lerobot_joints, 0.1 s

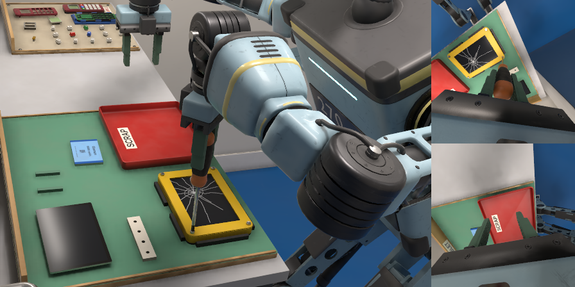R joints 107 72 -63 118 -85 107 -44, 417 -374 165, -1 -1 -100, -100 0 1, 56. L joints 126 26 -79 109 100 -101 -138, 433 75 196, 1 0 -100, 68 73 1, 29. Torso joints 385. Base. Camera 758 813 708, -36 -78 -52, -93 35 13
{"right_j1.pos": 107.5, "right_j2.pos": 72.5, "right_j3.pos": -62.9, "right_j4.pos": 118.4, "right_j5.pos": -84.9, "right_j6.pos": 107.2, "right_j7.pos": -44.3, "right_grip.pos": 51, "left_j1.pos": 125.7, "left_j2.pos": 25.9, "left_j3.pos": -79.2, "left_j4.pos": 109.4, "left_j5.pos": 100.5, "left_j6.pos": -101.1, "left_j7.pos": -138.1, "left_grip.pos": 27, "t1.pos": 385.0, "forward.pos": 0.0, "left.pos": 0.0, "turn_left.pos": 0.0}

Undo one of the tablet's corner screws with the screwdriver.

{"right_j1.pos": 107.3, "right_j2.pos": 72.3, "right_j3.pos": -63.0, "right_j4.pos": 118.2, "right_j5.pos": -85.1, "right_j6.pos": 107.1, "right_j7.pos": -44.3, "right_grip.pos": 51, "left_j1.pos": 128.7, "left_j2.pos": 26.7, "left_j3.pos": -84.2, "left_j4.pos": 109.6, "left_j5.pos": 101.9, "left_j6.pos": -96.9, "left_j7.pos": -115.5, "left_grip.pos": 1, "t1.pos": 386.0, "forward.pos": -0.1, "left.pos": 0.1, "turn_left.pos": 0.0}
